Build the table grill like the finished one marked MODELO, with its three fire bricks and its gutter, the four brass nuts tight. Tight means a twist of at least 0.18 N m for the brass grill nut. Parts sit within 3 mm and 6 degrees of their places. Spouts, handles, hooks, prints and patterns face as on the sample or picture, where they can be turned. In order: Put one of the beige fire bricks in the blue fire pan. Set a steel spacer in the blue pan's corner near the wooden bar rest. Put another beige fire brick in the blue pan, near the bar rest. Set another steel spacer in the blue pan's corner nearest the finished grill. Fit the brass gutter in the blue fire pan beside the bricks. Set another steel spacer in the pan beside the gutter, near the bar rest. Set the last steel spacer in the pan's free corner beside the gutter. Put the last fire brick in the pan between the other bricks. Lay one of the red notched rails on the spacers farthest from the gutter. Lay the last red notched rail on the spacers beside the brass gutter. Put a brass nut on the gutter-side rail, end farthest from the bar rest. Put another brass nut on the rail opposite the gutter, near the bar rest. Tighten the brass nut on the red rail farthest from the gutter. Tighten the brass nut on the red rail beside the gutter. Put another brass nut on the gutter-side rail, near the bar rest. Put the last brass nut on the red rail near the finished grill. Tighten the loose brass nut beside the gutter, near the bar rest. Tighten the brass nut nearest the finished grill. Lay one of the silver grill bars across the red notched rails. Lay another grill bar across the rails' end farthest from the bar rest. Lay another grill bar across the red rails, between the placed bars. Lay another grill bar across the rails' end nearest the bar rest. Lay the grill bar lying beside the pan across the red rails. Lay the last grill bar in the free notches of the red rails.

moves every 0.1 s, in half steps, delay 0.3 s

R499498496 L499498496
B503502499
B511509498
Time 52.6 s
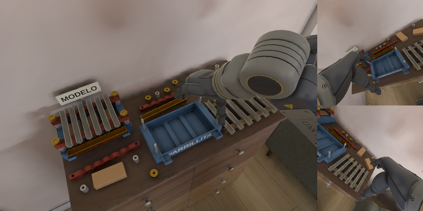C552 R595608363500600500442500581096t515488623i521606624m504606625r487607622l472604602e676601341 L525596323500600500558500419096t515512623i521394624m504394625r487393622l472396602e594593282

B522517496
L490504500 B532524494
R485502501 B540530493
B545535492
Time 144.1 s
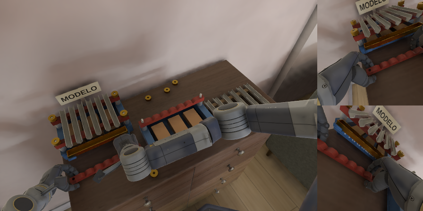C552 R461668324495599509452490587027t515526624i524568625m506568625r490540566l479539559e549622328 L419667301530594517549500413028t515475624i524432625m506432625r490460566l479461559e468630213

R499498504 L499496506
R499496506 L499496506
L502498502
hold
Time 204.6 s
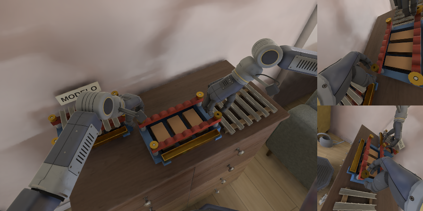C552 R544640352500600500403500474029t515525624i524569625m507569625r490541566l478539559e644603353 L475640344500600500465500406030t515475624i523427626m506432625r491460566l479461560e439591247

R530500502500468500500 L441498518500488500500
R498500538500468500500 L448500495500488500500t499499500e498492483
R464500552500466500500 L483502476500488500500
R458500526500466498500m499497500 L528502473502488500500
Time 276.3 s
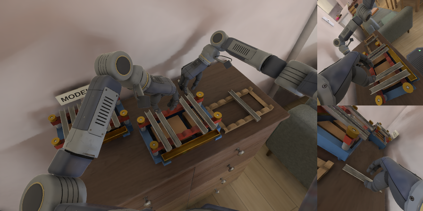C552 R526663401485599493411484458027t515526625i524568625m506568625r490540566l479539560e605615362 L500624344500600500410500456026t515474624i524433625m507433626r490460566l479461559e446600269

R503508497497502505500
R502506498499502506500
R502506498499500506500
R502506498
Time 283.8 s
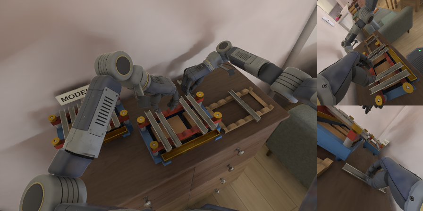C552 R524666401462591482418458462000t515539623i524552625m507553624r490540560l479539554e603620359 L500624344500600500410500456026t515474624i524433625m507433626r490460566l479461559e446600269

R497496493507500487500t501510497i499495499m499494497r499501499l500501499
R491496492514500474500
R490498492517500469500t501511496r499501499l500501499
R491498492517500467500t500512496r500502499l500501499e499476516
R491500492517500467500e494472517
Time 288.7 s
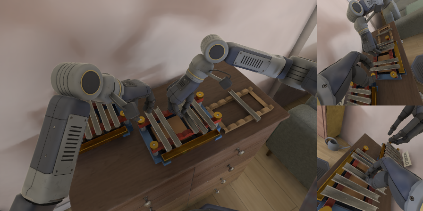C552 R513637348501600499410501456000t515539624i524552625m505552625r490543556l478542551e607611364 L484611330500600500436500423026t515474624i524433625m507433626r490460566l479461559e440597249

hold
Rt499512496i499496499m500493496
hold
hold
hold
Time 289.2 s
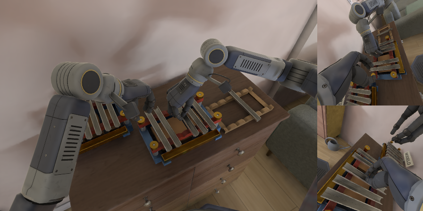C552 R513639347501600499410500456000t515539624i524552625m505552625r490543556l478542551e607613363 L484611330500600500436500423026t515474624i524433625m507433626r490460566l479461559e440597249

hold
L504498501
hold
hold
hold
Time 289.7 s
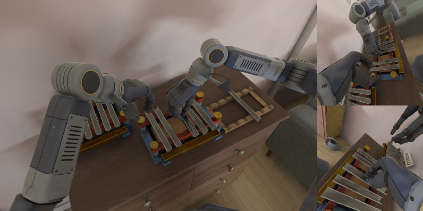C552 R513639347501600499410500456000t515539624i524553626m506552624r490543556l478542551e607613363 L484611330500600500436500423026t515474624i524433625m507433626r490460566l479461559e440597249

R500504498496496499500
R500508498494492499500
R500512498497494497500
R502514498
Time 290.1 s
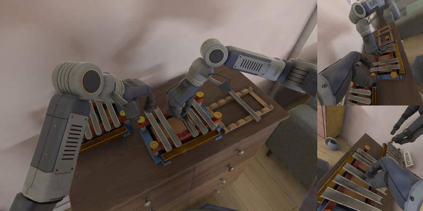C552 R513639347501600499410500456000t515539624i524553626m506552624r490543556l478542551e607613363 L484611330500600500436500423026t515474624i524433625m507433626r490460566l479461559e440597249

R503510497
R502504498
R502502498
hold
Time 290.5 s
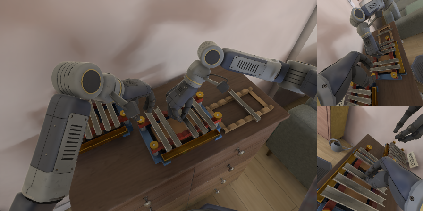C552 R513642347503600496412501452000t515539624i524553626m506552624r490543556l478542551e606614362 L484611330500600500436500423026t515474624i524433625m507433626r490460566l479461559e440597249

hold
R498500498t500509497i499497499m500495497
R497500497503500497500t500503499i500499500m500498499
R497500495506500491500t500499500i500501500m500501500
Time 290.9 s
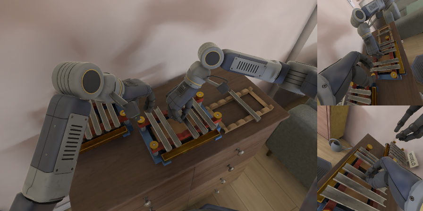C552 R513643347503600496412501452000t515539624i524552626m506552624r490543556l478542551e606615362 L484611330500600500436500423026t515474624i524433625m507433626r490460566l479461559e440597249

R497500495507500487500t500498500i500503500m500503500 L500500498
R497498497507500487500t500497500i500504500m500504500
R498494498506500491500i500504500m500504500
R500488498
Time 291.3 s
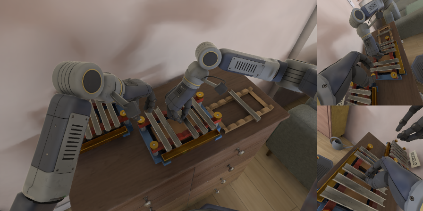C552 R513643347507600499412506452000t515537624i524553626m506552624r490543556l478542551e604613363 L484611330500600500436500423026t515474624i524433625m507433626r490460566l479461559e440597249

R502482498
R504476499498500502500
R504474499497500505500
R504484499i500501500m500501500
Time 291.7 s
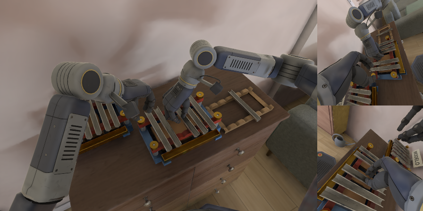C552 R512641347513599502413512453007t515535624i524557626m506556624r490543556l478542551e601610365 L484611330500600500436500423026t515474624i524433625m507433626r490460566l479461559e440597249

Rt500501500i500503500m500502501r500499502l500499501
R500498498i500502500r500498506l501498505
Rr500498505l500498504
Rt500499500r500497505l501498506
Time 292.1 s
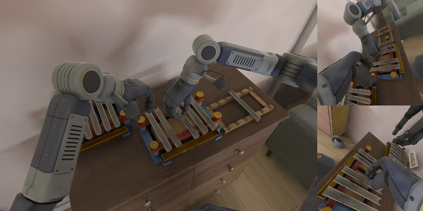C552 R512637347511599500412509453007t515535624i524557626m506557624r490543556l478542551e601609365 L484611330500600500436500423026t515474624i524433625m507433626r490460566l479461559e440597249

Rt500499500m500501500r500498503
R506496501t500495500i500504499m500505500r500499503l501500504
R519480506500500502500t500491500i500509500m500510500l500500502e515490505
R536468514t500491500r500500502e529486506
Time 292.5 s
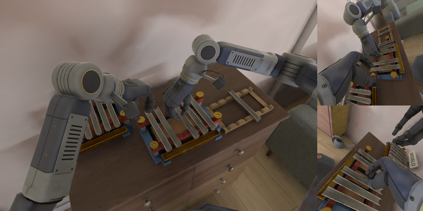C552 R512637347511599500412509453009t515535624i524559626m506558625r490540562l478539556e601609365 L484611330500600500436500423026t515474624i524433625m507433626r490460566l479461559e440597249

R562482526499500504500r500501501e554500495
R582502536499500504500i500502500r500501501
R593514541499500504500r500501501
R593516541499500506500
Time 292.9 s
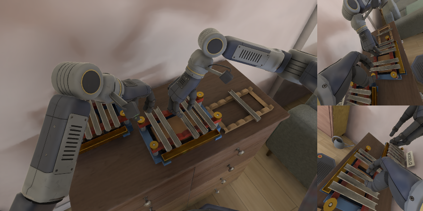C552 R518633349509600500412508453025t515527624i524567626m506567625r490539565l478539559e605607366 L484611330500600500436500423026t515474624i524433625m507433626r490460566l479461559e440597249

R592516540
R590516540499502504500e571516458
R590516540499502504500e567512457
R590518540499500504500e557512455
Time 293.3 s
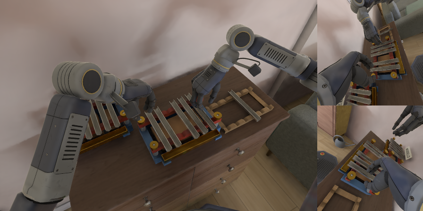C552 R538636358505600499412504453028t515525624i524568626m506568625r490540566l478539559e623613359 L484611330500600500436500423026t515474624i524433625m507433626r490460566l479461559e440597249

R590518540499500504500
R590518540499500504500
R588524539499500504500
R582534536500502502500e530506466
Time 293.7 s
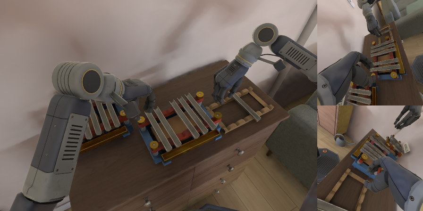C552 R558640367501600499411501454028t515525624i524568626m506568625r490540566l478539559e638617348 L484611330500600500436500423026t515474624i524433625m507433626r490460566l479461559e440597249

R565552529500502502500e521510468
R547566520499500504500e507518469
R525560509
R508544500
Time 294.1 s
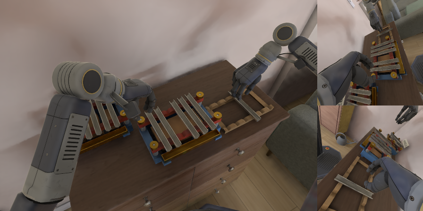C552 R576647375498600498411497455028t515525624i524568626m506568625r490540566l478539559e646620338 L484611330500600500436500423026t515474624i524433625m507433626r490460566l479461559e440597249

R500524498
hold
hold
hold
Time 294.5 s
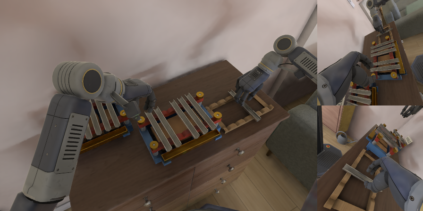C552 R581659377496600497411495454028t515525624i524568626m506568625r490540566l478539559e646624333 L484611330500600500436500423026t515474624i524433625m507433626r490460566l479461559e440597249

hold
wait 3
R498510498
R498520498502502502500
R501522496
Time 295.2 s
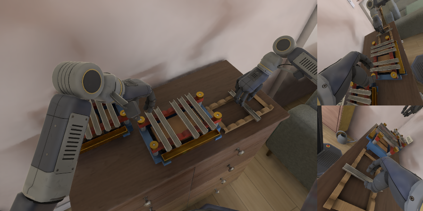C552 R581659378497600498411496454028t515525624i524568626m506568625r490540566l478539559e646624333 L484611330500600500436500423026t515474624i524433625m507433626r490460566l479461559e440597249

R503518497500500500500
hold
hold
hold
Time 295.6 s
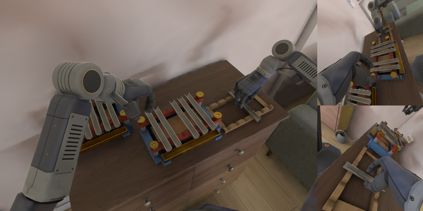C552 R581663377496600498411495455028t515525624i524568626m506568625r490540566l478539559e646626331 L484611330500600500436500423026t515474624i524433625m507433626r490460566l479461559e440597249

R500500498t500504500i500494500m500495500
R500502498
Rt500504500i500494500m500495500
Rt500504500i500494500m500495500
Rt500499500i500494500m500495500
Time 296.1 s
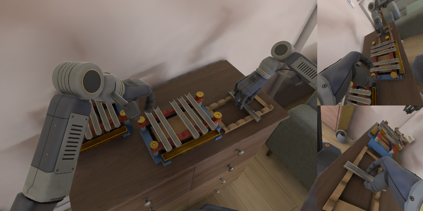C552 R581664378496600498411495455024t515527624i524566626m506566625r490540566l478539559e645626331 L484611330500600500436500423026t515474624i524433625m507433626r490460566l479461559e440597249

Ri500499500m500495500
Rt500504499i499497499m500499499
Rt501512497i499496498m500498498r500500498l501500499
Rt502518495i499493497m500496497r500500497l501501497
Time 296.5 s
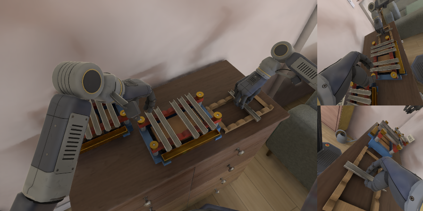C552 R581664377496600498411495455018t515527624i524560626m506561626r490540566l478539559e645626331 L484611330500600500436500423026t515474624i524433625m507433626r490460566l479461559e440597249

R500494498t502517495i499492497m500494497
R498462498r500500497
R498426498r500500497l500500498e513472523
R499404496l500500498e516462532
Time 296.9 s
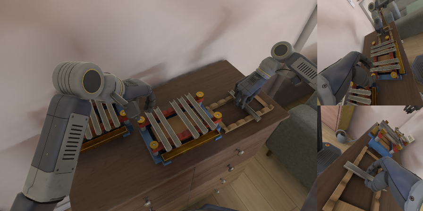C552 R581665378496600498411495455016t515529624i524560626m506561625r490540564l479539558e645626331 L484611330500600500436500423026t515474624i524433625m507433626r490460566l479461559e440597249

R495398495r500500497l500500498e511462535
R473406484r500500497l500501498e500466537
R447422472e487474540
R424450463r500501498l500501498e475486540
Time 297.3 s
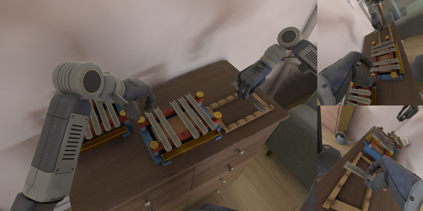C552 R580648377496600498411495455015t515530624i524560625m507561625r490540561l479540555e648621335 L484611330500600500436500423026t515474624i524433625m507433626r490460566l479461559e440597249

R411474456e465496537
R406488453e457500536
R406494453r499501499l500501499e454500535
R406496453e449498538
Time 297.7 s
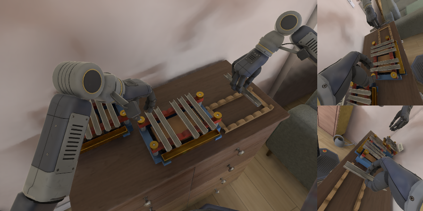C552 R570634373496600498411496455015t515530624i524560625m507561625r490540558l478541553e646615343 L484611330500600500436500423026t515474624i524433625m507433626r490460566l479461559e440597250

R406498453e442498539
R406498453500502500500t502515496r500501499l500500499e437496537
R406496453e431492536
R406496453e427488535
